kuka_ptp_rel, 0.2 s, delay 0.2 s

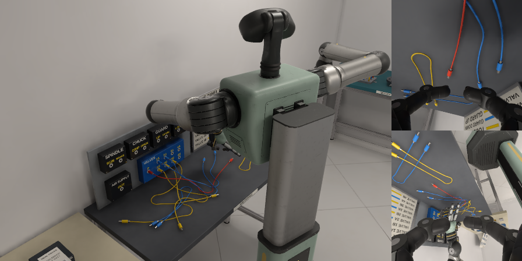R joints 67 102 -70 100 -82 39 -81, 343 -497 333, 8 57 -82, -99 14 0, 16, tips 0 -18 129, 23 101 130, 0 16 131, -23 102 129. L joints 72 7 -99 87 -55 -23 18, 489 -138 126, 18 -33 -93, 81 58 -5, 17, tips 0 18 129, 23 -103 129, 0 -16 130, -23 -102 130. Torso joints 874. Base. Camera -764 795 1077, 75 -47 -47, -54 -84 -2

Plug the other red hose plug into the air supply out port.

R: PTP_REL {A1 -0.04, A2 0.17, A3 -0.03, A4 -0.08, A5 -0.04, A6 0.12, A7 -0.28}
L: PTP_REL {A1 0.02, A2 -0.06, A3 0.00, A4 0.16, A5 -0.09, A6 -0.16, A7 0.19}
L: GRIP(16.4)
SET_base({forward 0.0, left -0.1, turn_left 0.05})
